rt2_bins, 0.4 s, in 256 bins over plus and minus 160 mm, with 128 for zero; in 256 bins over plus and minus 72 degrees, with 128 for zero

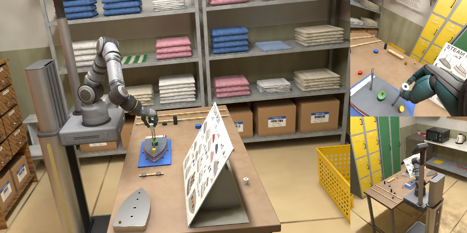R 362 -258 157, 0 35 -94, 100 0 0, 5, tips 13 27 104, 13 52 105, 6 38 53. Base. Camera 504 -1649 728, -2 93 -36, 100 -1 -9

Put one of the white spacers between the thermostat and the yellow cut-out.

0 128 128 86 128 128 128 255 128 128 128 128 128 128 128 128 128 128 128 128
